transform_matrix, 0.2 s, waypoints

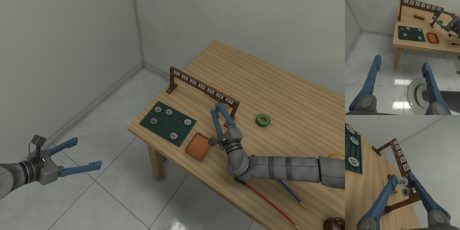R 640 -133 121, 97 25 1, 7 -30 95, 31. L 415 349 155, 59 -52 -62, -63 -77 5, 124. Camera 132 42 829, 56 1 -83, 3 -100 0
right matrix: -0.238 0.073 0.968 0.640 0.920 -0.303 0.249 -0.133 0.312 0.950 0.005 0.121; gripper: 0.031
left matrix: 0.502 -0.635 0.587 0.415 -0.364 -0.771 -0.522 0.349 0.784 0.048 -0.619 0.155; gripper: 0.124

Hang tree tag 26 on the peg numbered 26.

right matrix: -0.238 0.072 0.969 0.647 0.920 -0.304 0.249 -0.128 0.312 0.950 0.006 0.119; gripper: 0.028
left matrix: 0.503 -0.635 0.587 0.415 -0.364 -0.771 -0.522 0.349 0.784 0.048 -0.619 0.155
